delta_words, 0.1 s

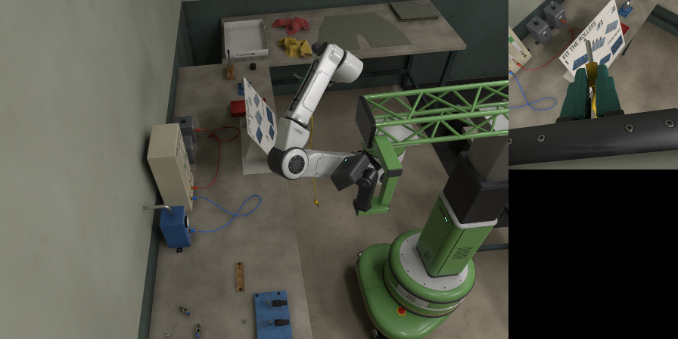R 130 814 1149, -47 62 64, 69 -19 69, 13. Base. Camera 2252, -5 74 67, 100 6 0

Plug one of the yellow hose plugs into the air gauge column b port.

R left 3 up 5 near 1 tipaway 0 close 13 B500500500
